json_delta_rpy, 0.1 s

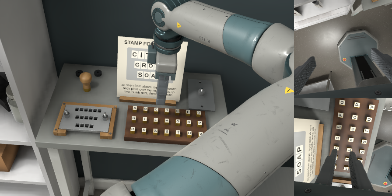R 601 -292 1011, 0 0 -100, -99 -14 0, 28. L 331 160 1233, 0 0 -100, 0 -100 0, 128. Camera 6 -332 1611, 69 9 -72, 19 -98 6

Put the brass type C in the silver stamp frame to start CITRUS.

{"right": {"position": {"x": 4.2, "y": 0.7, "z": -11.4}}}
